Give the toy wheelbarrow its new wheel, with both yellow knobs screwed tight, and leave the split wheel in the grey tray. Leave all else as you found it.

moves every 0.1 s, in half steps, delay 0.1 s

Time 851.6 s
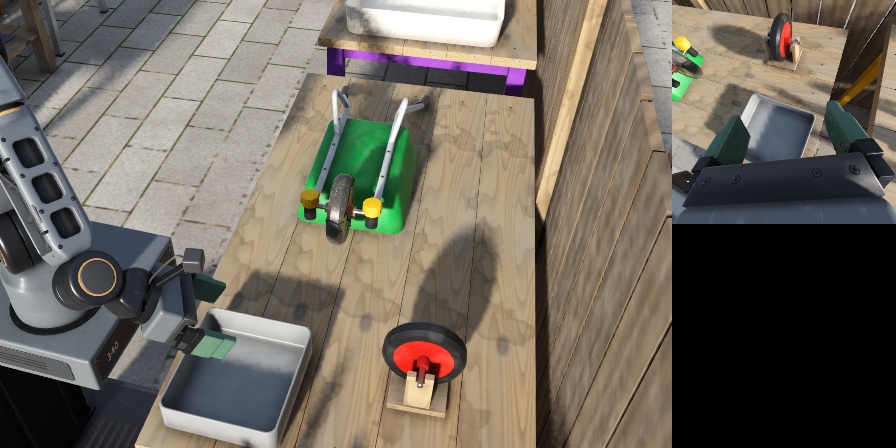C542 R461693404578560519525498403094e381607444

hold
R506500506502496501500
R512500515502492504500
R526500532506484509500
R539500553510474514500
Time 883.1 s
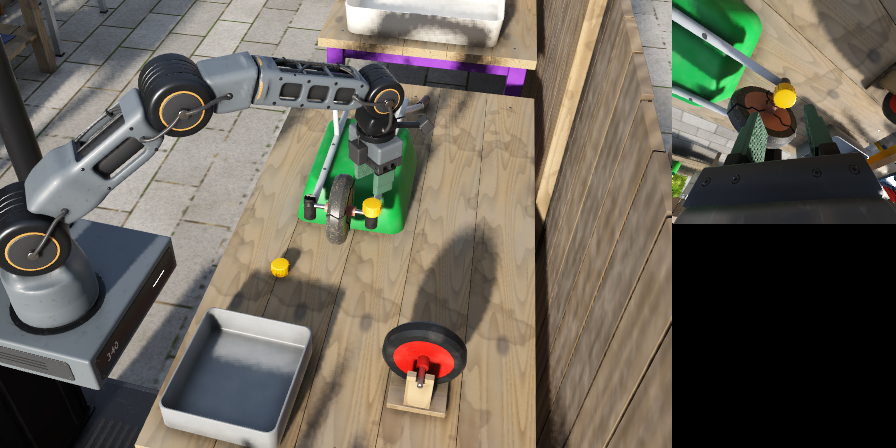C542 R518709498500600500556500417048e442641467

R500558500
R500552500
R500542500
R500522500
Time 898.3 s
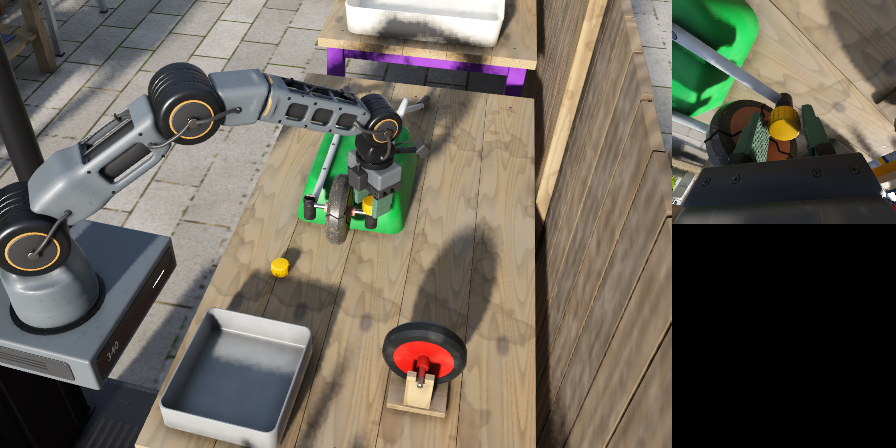C542 R518721498500600500556500417043e444644468

R500500500500500500481
hold
hold
hold
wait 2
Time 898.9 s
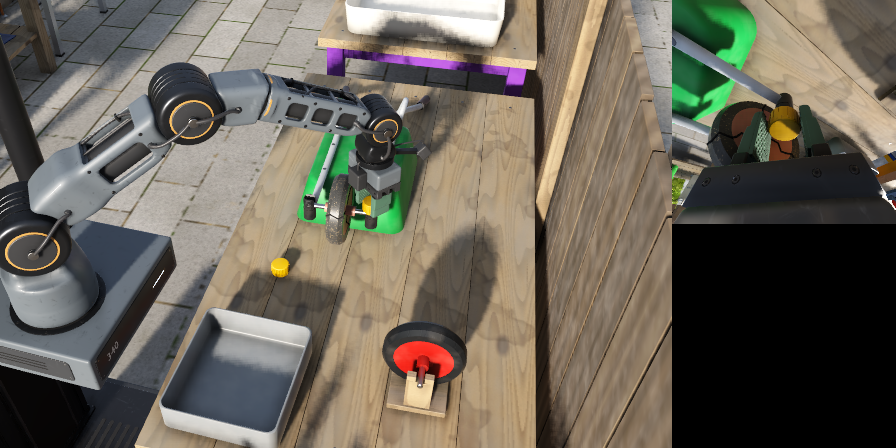C542 R518721498500600500556500417034e444644468

hold
hold
R500498500500452500500
R500498500500406500500
R500498500500392500500
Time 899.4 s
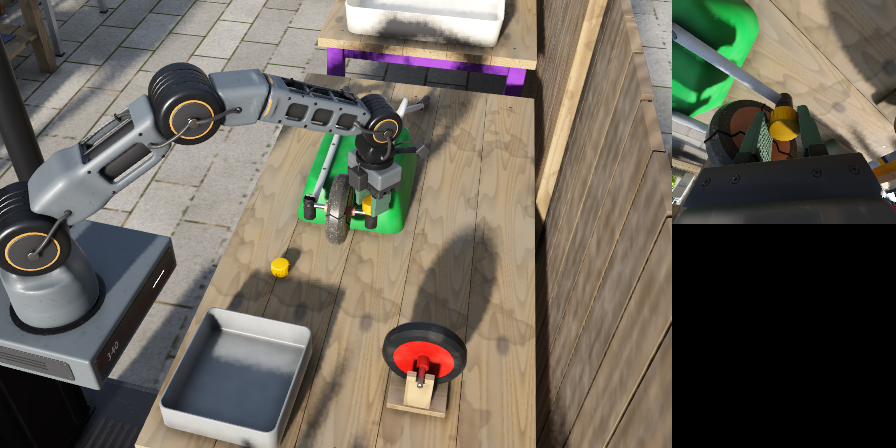C542 R518721498500600500575500433034e444644468

R501498498498392499500
R501498498499390497500
R501498498501390498500
R501498498499390497500
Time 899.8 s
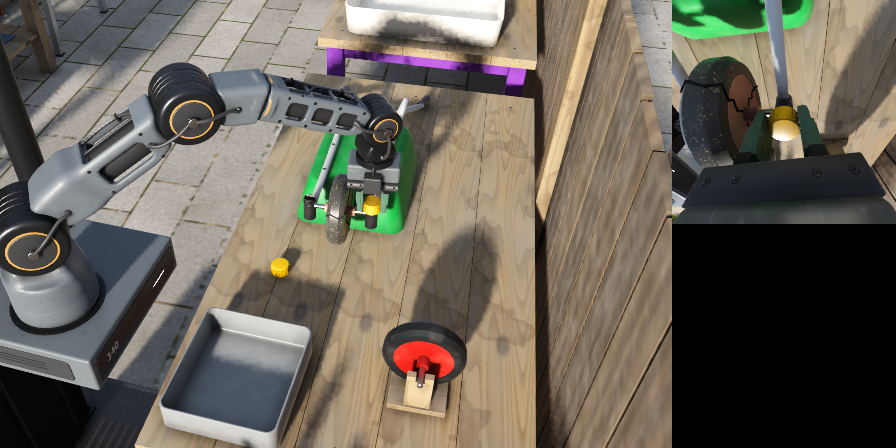C542 R518721498499600500600501510034e444644468

R501498498499390497500
R500498500501390498500
R500498500501388498500
R502498501501390498500
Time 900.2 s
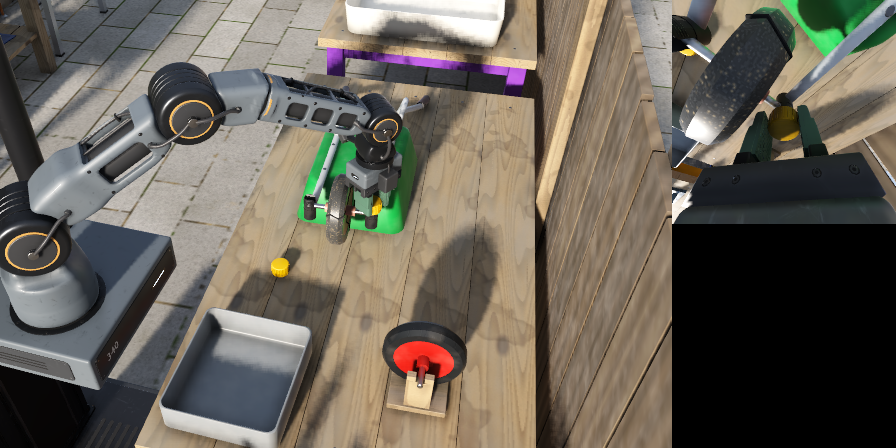C542 R518721498499600500560500580034e444644468

R502498501501390498500
R500498500501390498500
R500498500501388498500
R500498500501390498500
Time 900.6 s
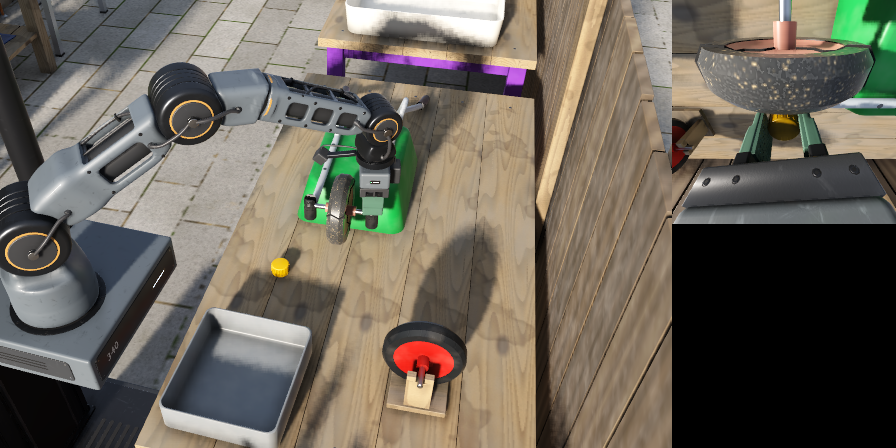C542 R518721498500600500481500598034e444644468

R500498500500390500500
R500498500500388500500
R499498502500388500500
R499498502500390500500
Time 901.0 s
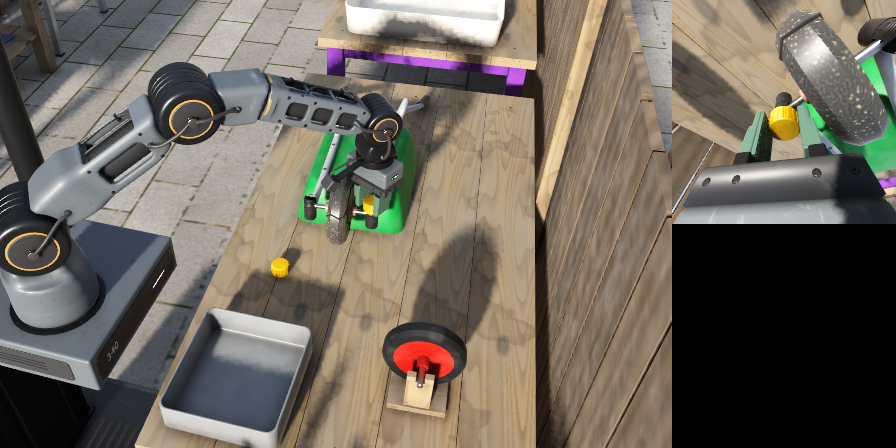C542 R518721498500600500414500551034e444644468

R499498502500390500500
R499498502500390500500
R499498502500390500500
R499498502500388500500
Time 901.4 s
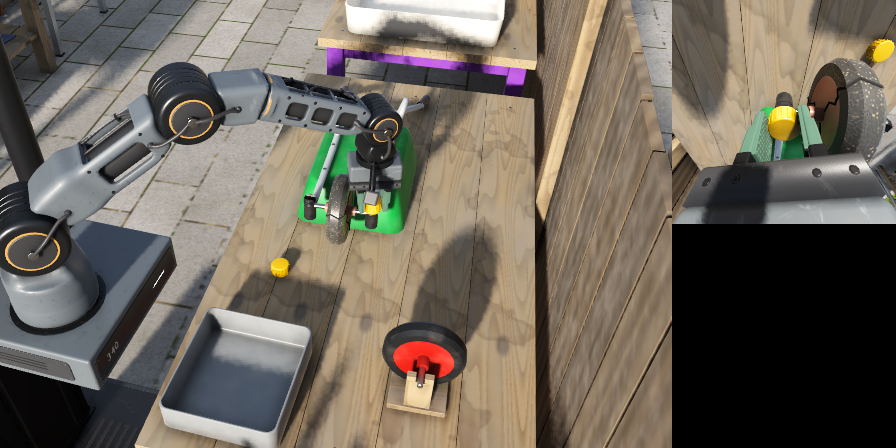C542 R518721498500600500404500470034e444644468

R499498502500390500500
R500498500500390500500
R500498500500390500500
R500498500501392498500
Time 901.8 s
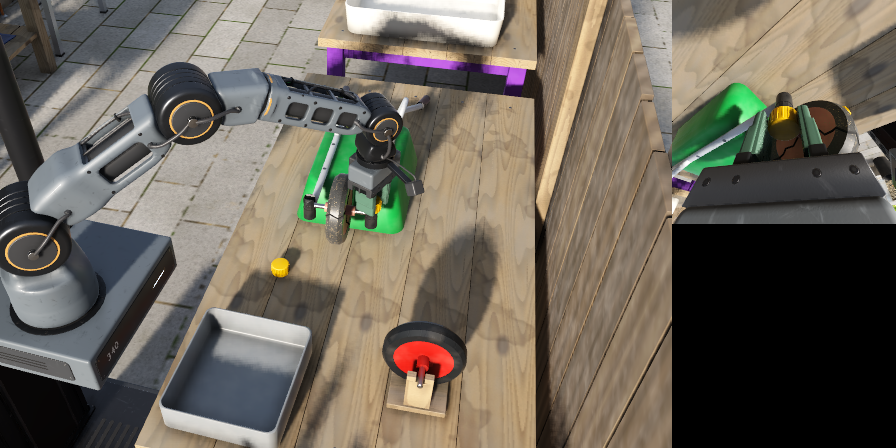C542 R518721498500600500458500409034e444644468

R500498500501398498510
R500498500500436500500
R500500500500478500500
hold
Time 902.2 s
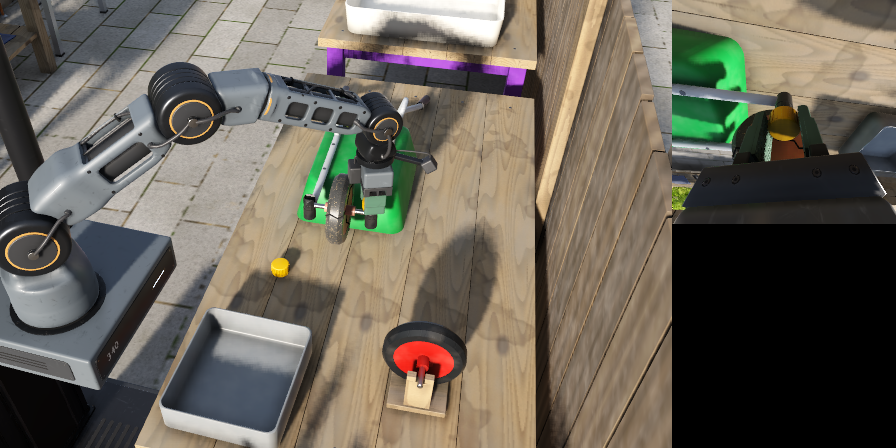C542 R518720498499600500516500401043e444644468

R500500500501508498500
R500498500500546500500
R498500499500588500500
R500502500500606500500
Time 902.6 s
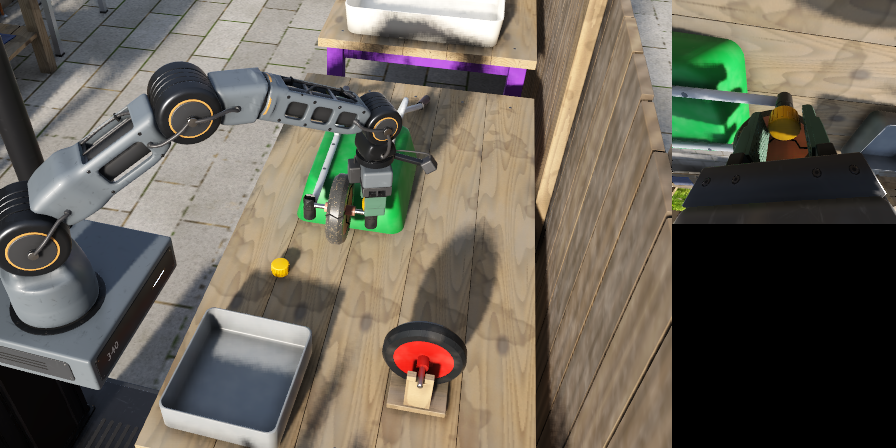C542 R518720498500600500493500400044e444644468

R500500500500608500500
R500500500502610501500
R500500500502610501500
R500498500500608500500
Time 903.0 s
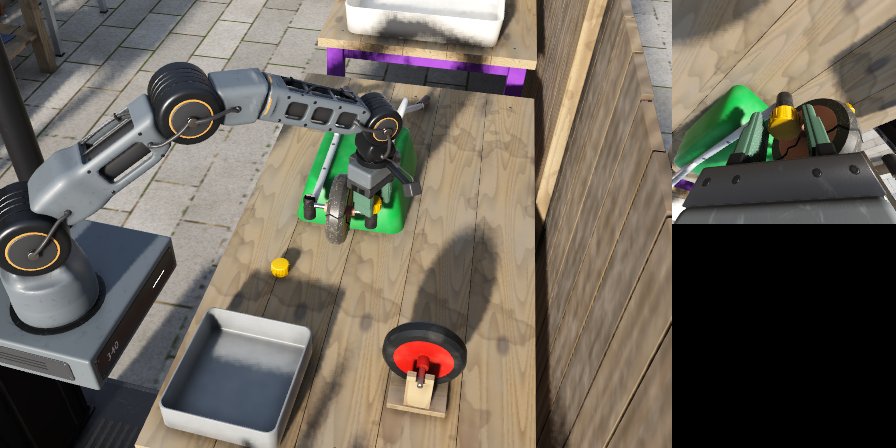C542 R518721498500600500421500439044e444644468

R500500500500602500500
R500500500500564500500
hold
R498500499500502500500
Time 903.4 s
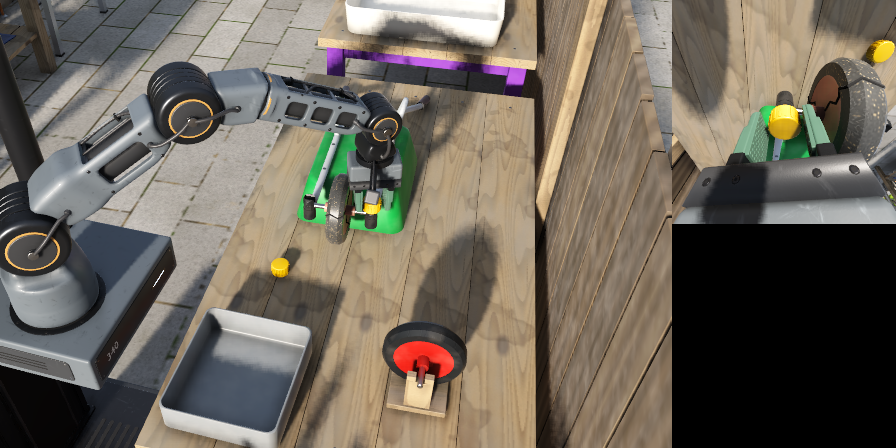C542 R518720498500600500400500493044e444644468

R498500499500500500480
hold
hold
hold
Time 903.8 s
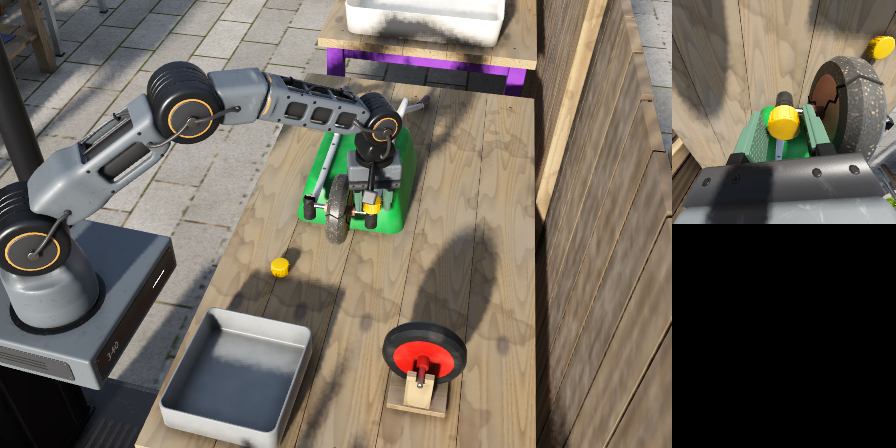C542 R518721498500600500400500493044e443643468

hold
hold
hold
hold
R500500500500492500500
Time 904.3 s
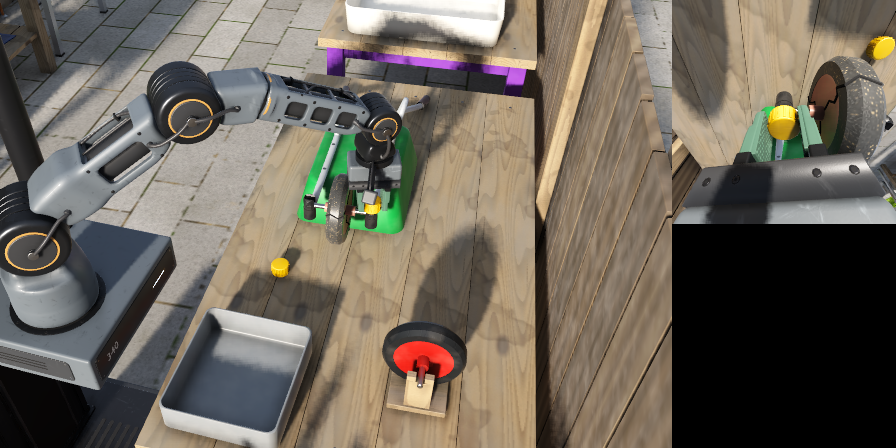C542 R518721498500600500400500493034e443643468

R500500500500454500500
R500500500500412500500
R500500500500394500500
R500500500500392500500
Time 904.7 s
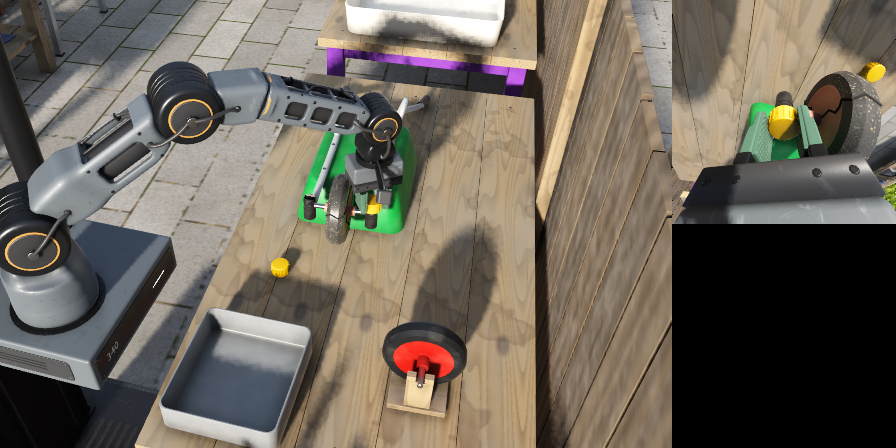C542 R518720498500600500413500451033e444643468

R500500500498390499500
R500500500498390499500
R500500500500390500500
R500498500500396500500
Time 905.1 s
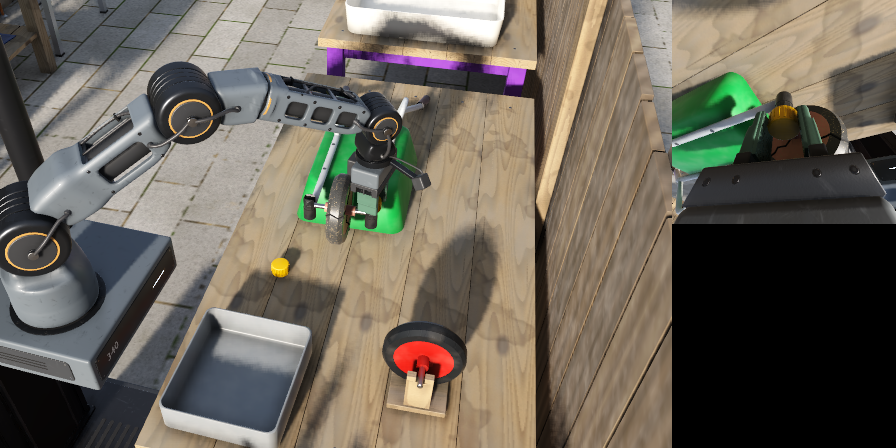C542 R518720498500600500478500402034e444644468

R500490500500436500500
R500482500
R500486500
R500494500500500500500
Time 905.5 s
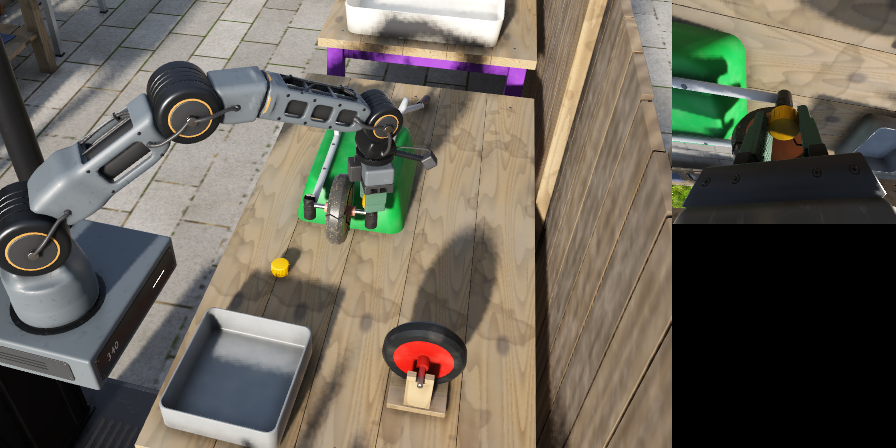C542 R518718498499600500516500401033e443643468

hold
hold
R501480498
R503464492500504500500
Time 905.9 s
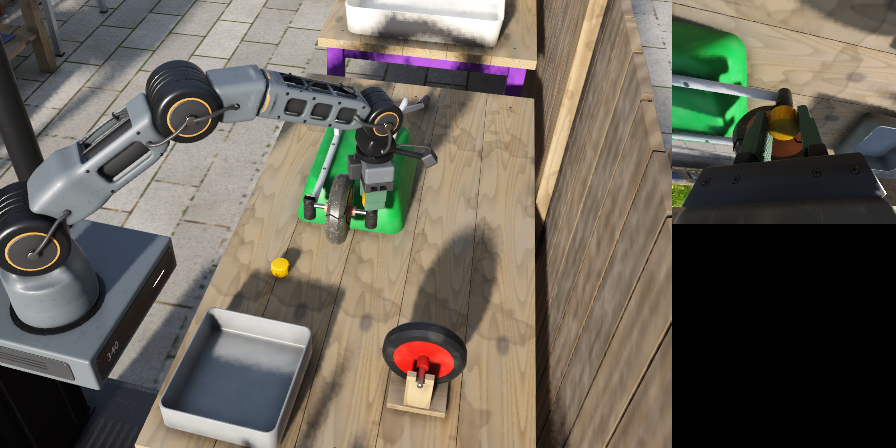C542 R518716498499600500517500401033e443642467

R508468467500516500500
R514488440500530500500
R518522427500542500500
R515556431500550500500
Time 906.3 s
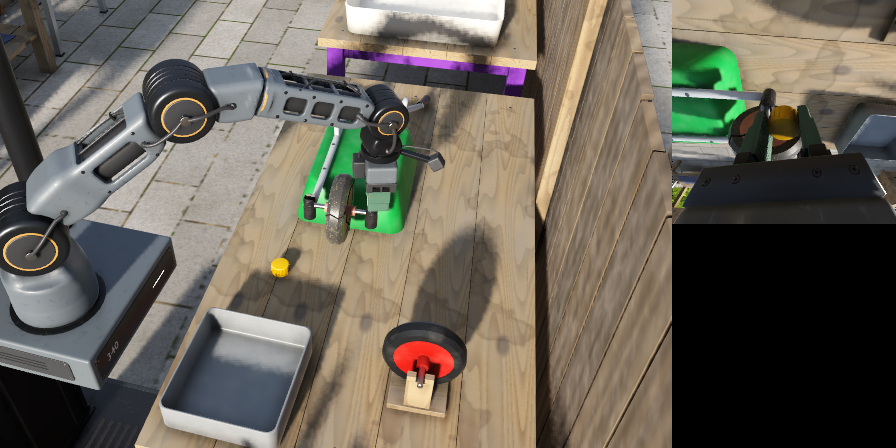C542 R521714487500600500496500400033e443640462

R512582446500554500500
R510594461500554500500
R507602476498554499500
R506602484498552499500
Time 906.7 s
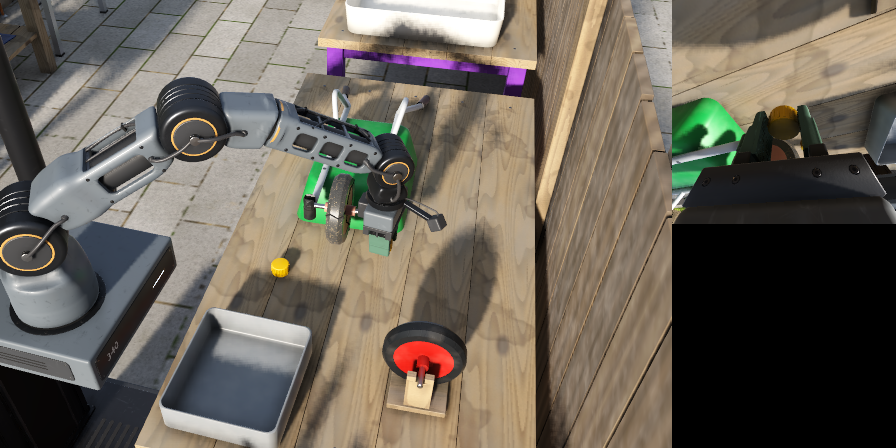C542 R523734478500600500456500410033e449648459

R501598491500542500500
R501588496501532498500
R500570500501518498500
R500546500500504500515
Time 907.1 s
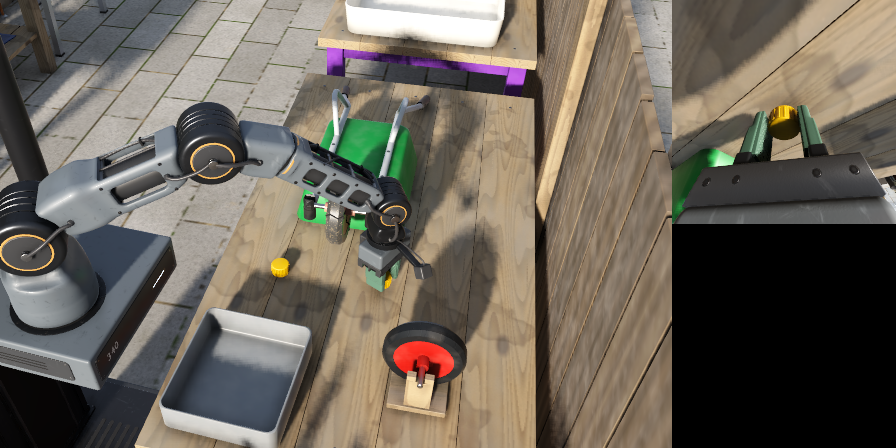C542 R523753477500600500435500424033e454658460

R500522500
R500506500500500500500
hold
hold
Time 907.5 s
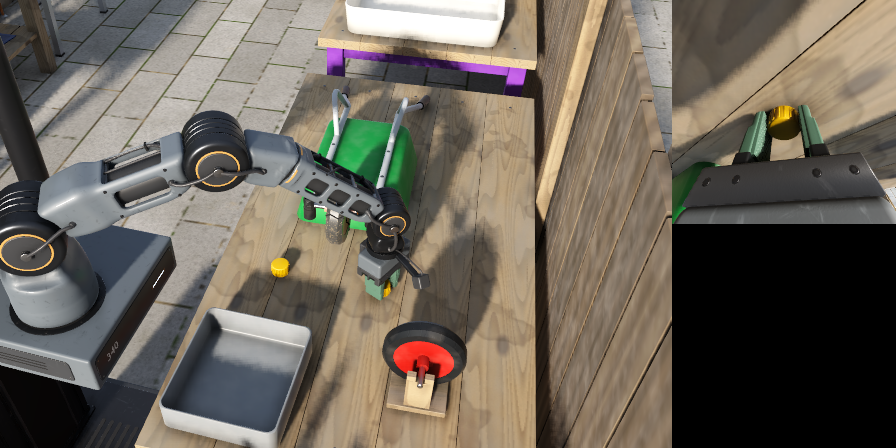C542 R523756477500600500435500424044e454660460

hold
hold
hold
R500476500
R500450500501502498503
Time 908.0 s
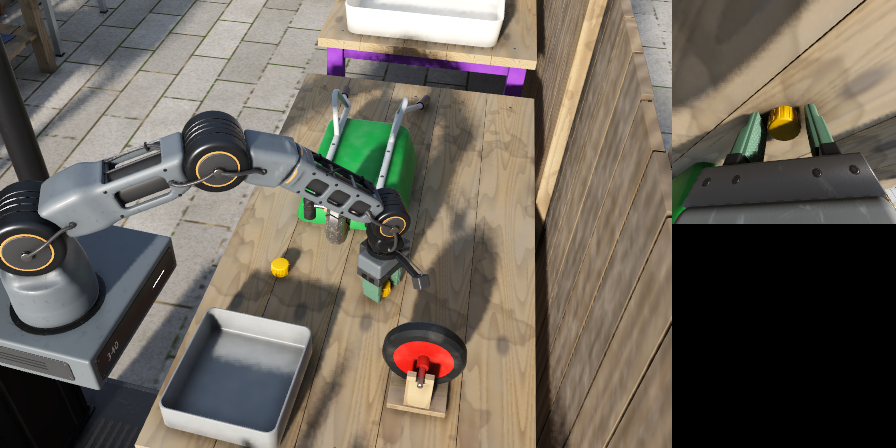C542 R523756477500600500435500424048e454659460

R500426500505508486500
R500414500512518472500
R494402498518534459500
R486398495521550454500
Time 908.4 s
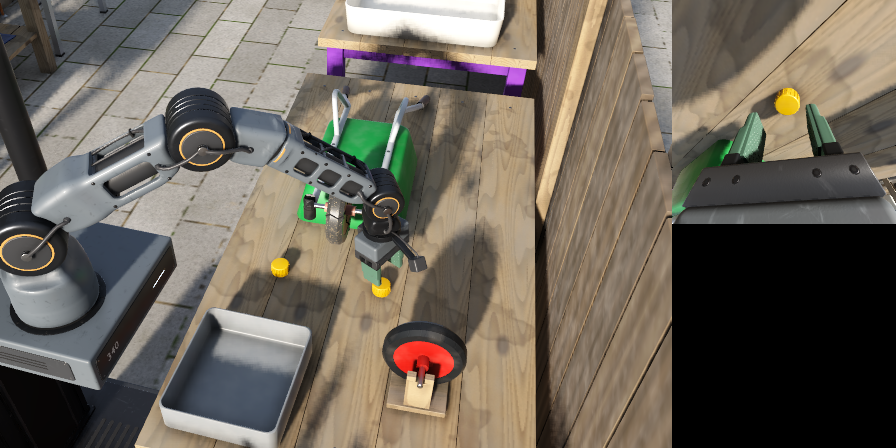C542 R523739477515599506429515432051e444640457

R471402497521556468500
R456410501521556490500
R443420512523556506500
R434430526528554516500
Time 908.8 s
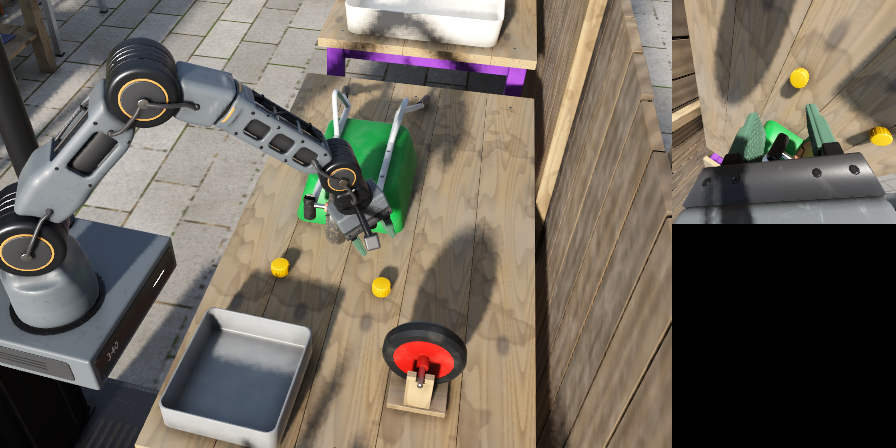C542 R516718477536593509412538471051e428623455

R436442549536550532500
R444454566545544547500
R463474566544532546500
R480490554536520536500
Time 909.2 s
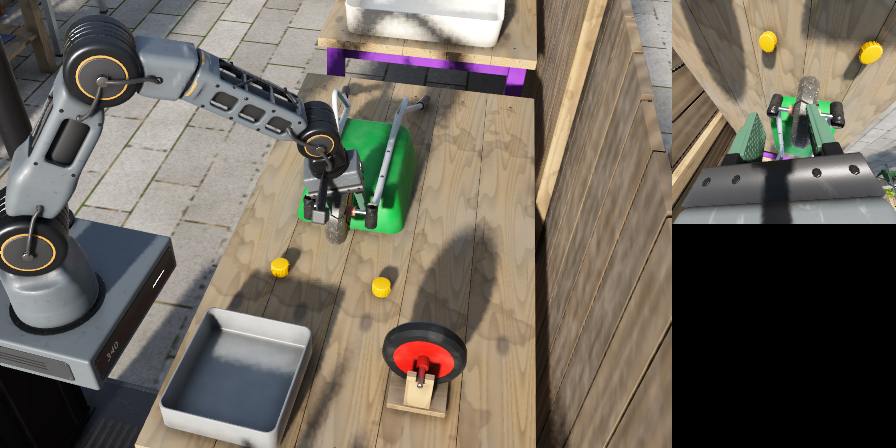C542 R503706488518595525402515513051e422619454

R493500532522508522500
R499502512
hold
hold
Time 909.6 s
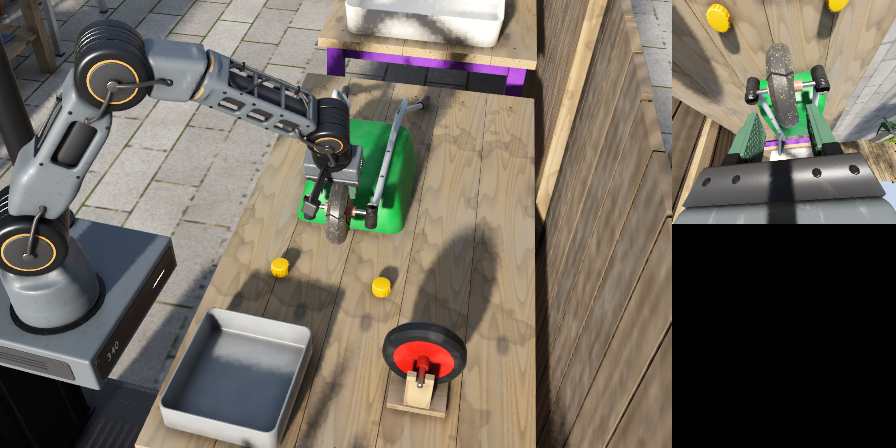C542 R501705493508593537402501520051e424620455

R500518507501500503500
R502536516
R504548519
R504550519
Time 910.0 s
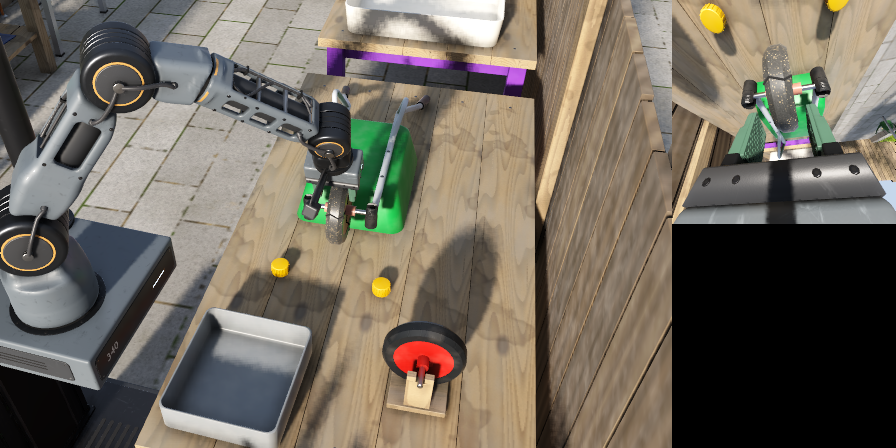C542 R502711496507593537402499520051e428623457

R503544517
R503534514
R502518508
hold
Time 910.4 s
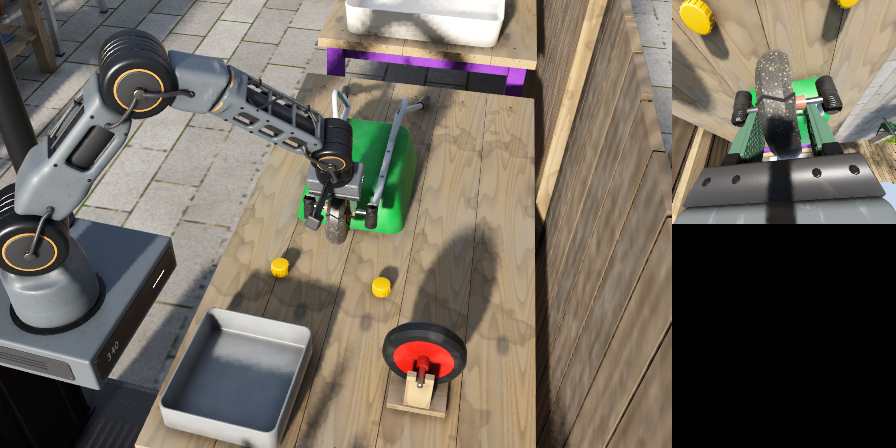C542 R502720499507593537402499520051e431626459

hold
R498500499500502500467
hold
R500500500
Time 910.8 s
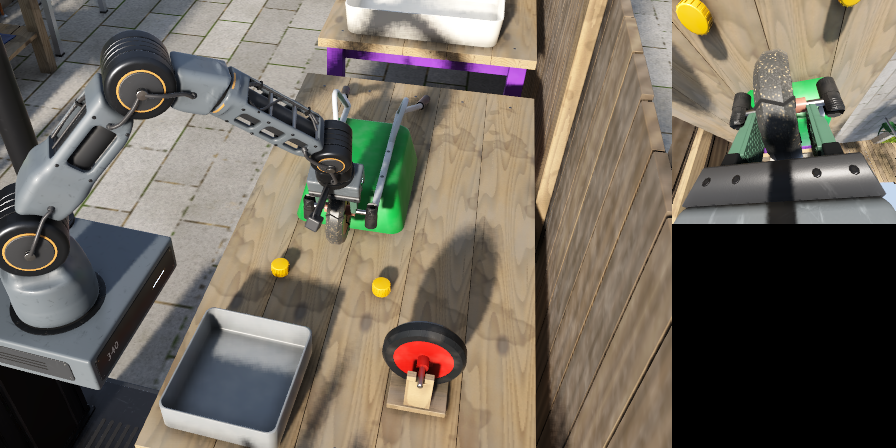C542 R502720499507593537402499521051e431626459

hold
hold
hold
hold
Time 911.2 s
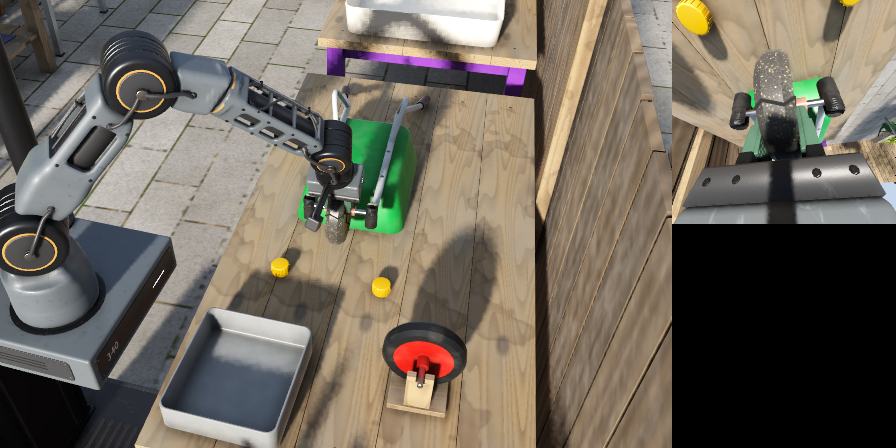C542 R502720499507593537402499521030e431626459

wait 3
R500476500
R499452497498500499500
R493440486493504496500
R482444469486512493500
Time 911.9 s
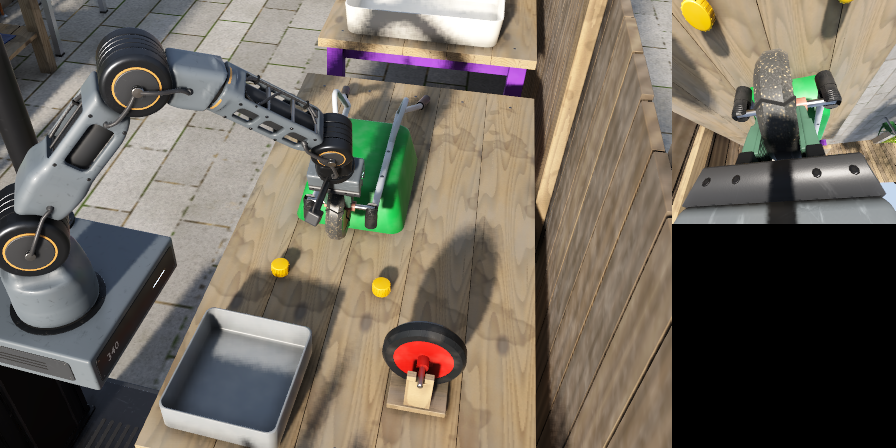C542 R502713499508593535402500521030e427623458

R467460442477524487500
R452480417471536483500
R444494407481542482500
R444504407491546484500
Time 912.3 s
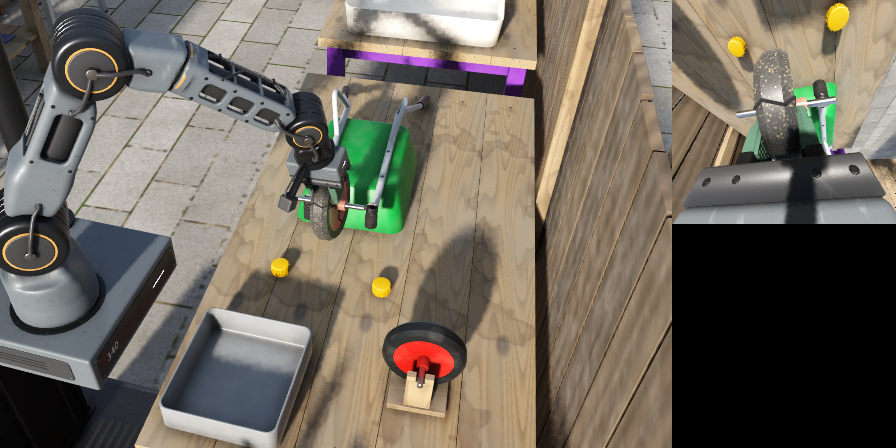C542 R494706484524596516410516540030e411613452

R442512408500546493500
R441516409506546502500
R441520409507544504500
R441522412504544505500
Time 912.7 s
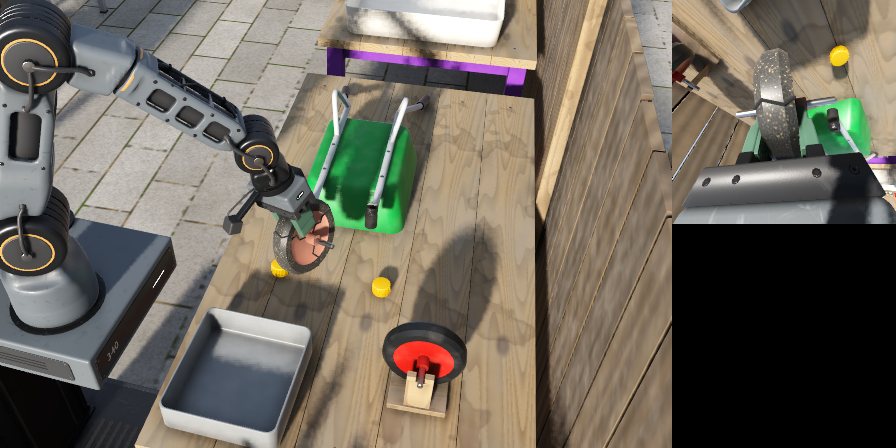C542 R481709464531595507429518568030e399609446

R445522420497542505500
R453522427488540507500
R460520437477534506500
R465518445468530505500
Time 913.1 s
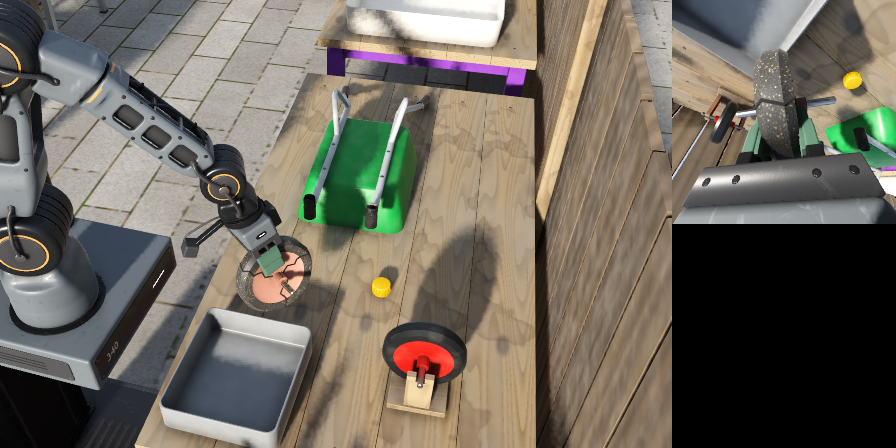C542 R470713447528596493452520585030e394608444

R470516448461528500500
R470516448455528499500
R469518445445528496500
R470520444438526495500
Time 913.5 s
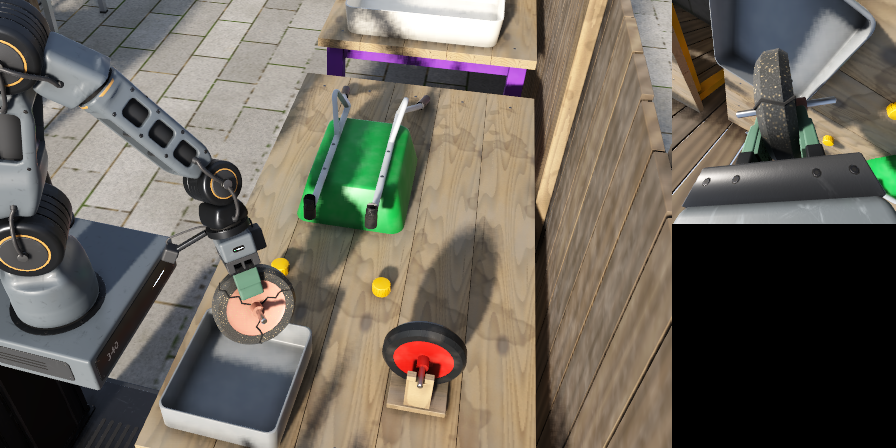C542 R463717436523588459471547583030e399609447

R475520452442522493500
R479520464450516493500
R489512481469508496500
hold
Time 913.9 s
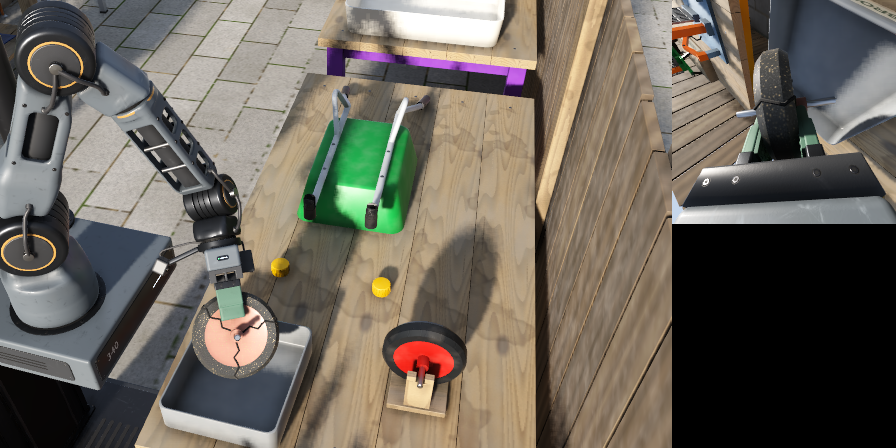C542 R458721426519564425484577562030e413614453

hold
hold
R500520500
R500542500
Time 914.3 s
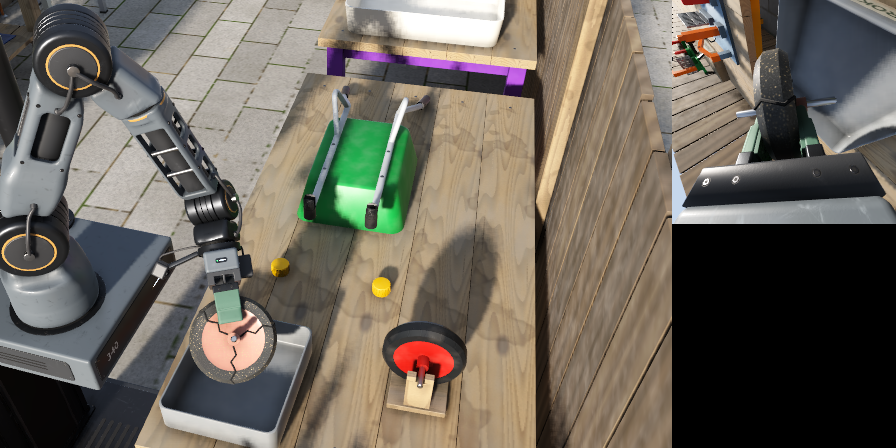C542 R458722426519562424485578561030e415615453

R500554500
R499554502
R497546501
R500536500
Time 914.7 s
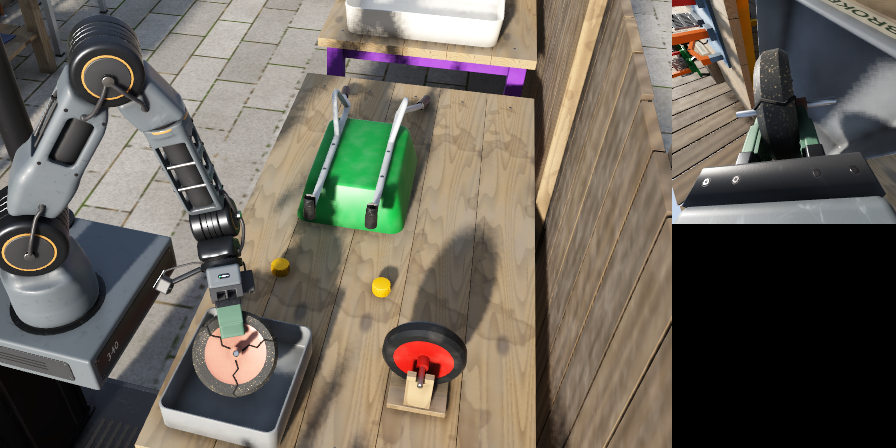C542 R458733426518562424485578560030e426622457

R500528500
R500522500498500499522
hold
hold
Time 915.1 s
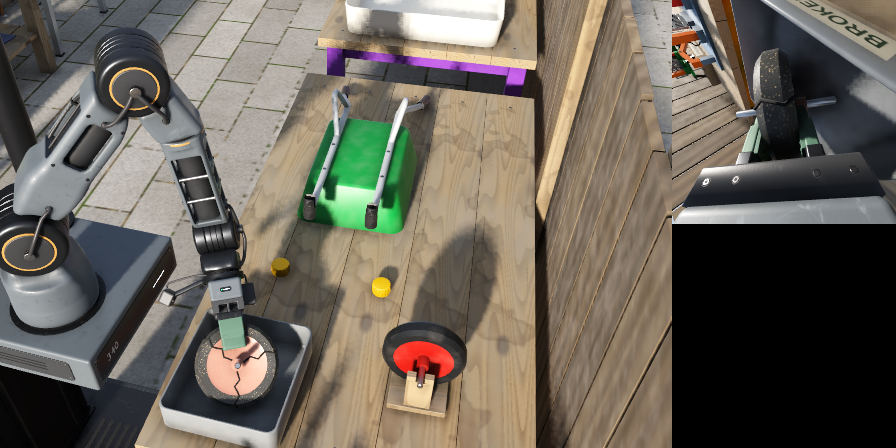C542 R458739426519561423485579560030e430625458

R498504499502500501500
hold
hold
hold
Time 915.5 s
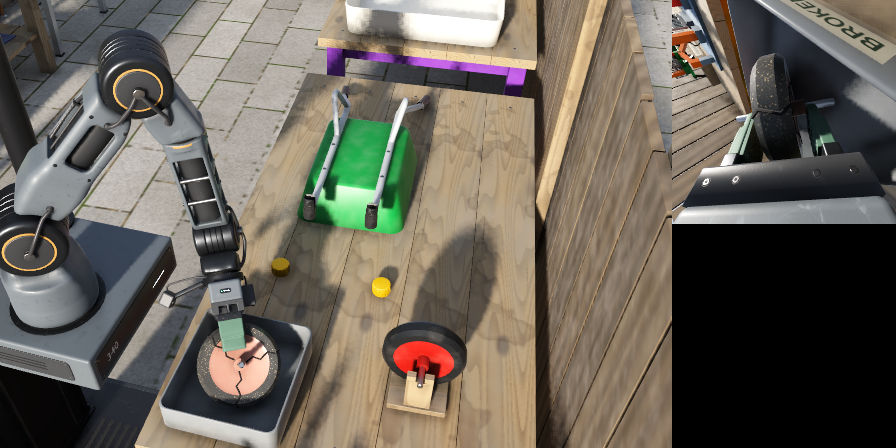C542 R458739426519562424485578560052e431626458

hold
hold
hold
R497484519
